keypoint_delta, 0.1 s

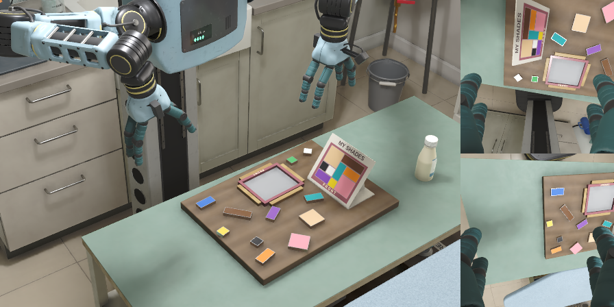R -141 865 1186, 20 97 11, 80 -23 55, 112, tips 19 -66 131, 19 66 131, -19 66 131, -19 -66 131. L 228 860 1378, 0 100 0, -71 0 -71, 112, tips 19 66 131, 19 -66 131, -19 -66 131, -19 66 131. Base. Camera 1154, 0 61 80, 100 0 0

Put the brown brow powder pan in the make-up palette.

R530552503513503510496488526r500500500 L500500500 B500500500
